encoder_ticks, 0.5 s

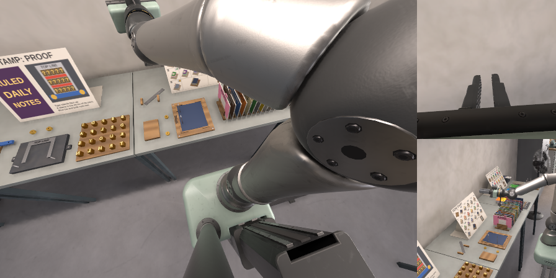R joints -2 -8 25 121 33 -30 -22, 551 203 496, 98 18 6, -19 98 8, 16. Torso joints 511. Base. Head -16 62. Camera -6 133 653, 45 -13 -89, -27 -96 0
2030,1956,2332,3423,2427,1704,1796,16,511,0,0,2048,1867,2757

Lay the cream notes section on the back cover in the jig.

1777,1908,2102,3442,2612,1485,1587,16,511,0,0,2048,1867,2757
